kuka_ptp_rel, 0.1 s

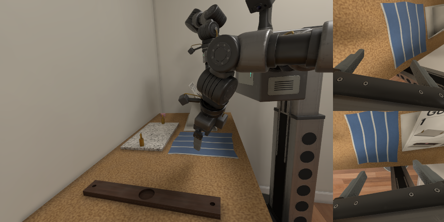R joints 131 -4 -87 115 -69 36 -142, 313 45 305, 0 0 -100, 0 -100 0, 110. L joints 56 84 -54 127 -66 22 103, 369 357 133, 7 -58 -81, -57 -69 45, 110. Torso joints 692. Base. Camera 428 906 339, 12 -97 -21, -99 -11 -8

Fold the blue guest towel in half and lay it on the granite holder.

R: PTP_REL {A1 -0.12, A2 -0.09, A3 -0.05, A4 0.08, A5 0.04, A6 -0.18, A7 0.12}
L: PTP_REL {A1 3.54, A2 -2.91, A3 -3.76, A4 0.15, A5 0.17, A6 -0.49, A7 -2.63}
SET_torso({t1 1.3})
